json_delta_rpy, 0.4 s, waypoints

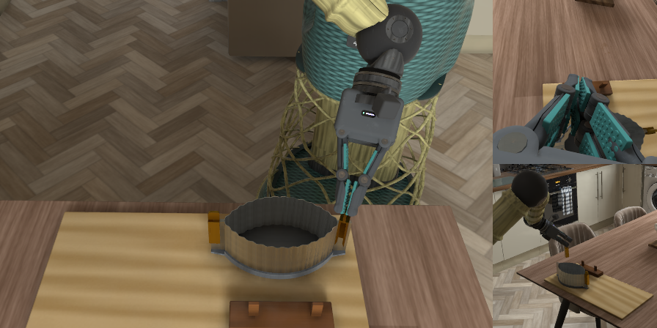R 719 98 191, 73 5 -68, 5 -100 -2, 3. Camera 1210 147 710, -67 -27 -69, -39 92 2

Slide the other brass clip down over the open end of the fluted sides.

{"arm": {"position": {"x": -26.0, "y": -0.2, "z": -2.0}, "rotation": {"roll": -0.4, "pitch": 0.8, "yaw": -30.3}, "grip": 0.00}}
